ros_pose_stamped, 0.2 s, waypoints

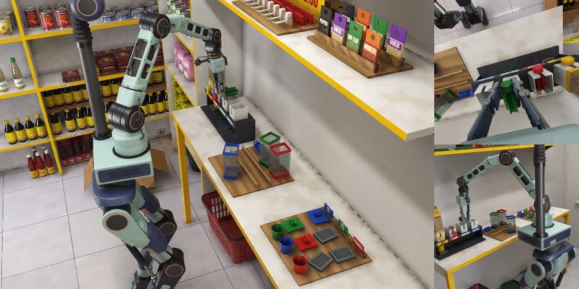R 476 335 221, 12 0 -99, -12 99 -1, 30. Base. Camera 45 -1568 1226, 17 81 -56, 97 -23 -3
pose: {position: {x: 0.4765, y: 0.3347, z: 0.2210}, orientation: {x: -0.060, y: 0.996, z: -0.001, w: 0.059}}
gripper: {position: 0.0300}
base: {forward: 0.0000, left: 0.0000, turn_left: 0.000}

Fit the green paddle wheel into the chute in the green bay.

pose: {position: {x: 0.4775, y: 0.3462, z: 0.2131}, orientation: {x: -0.060, y: 0.996, z: 0.003, w: 0.061}}
gripper: {position: 0.0239}
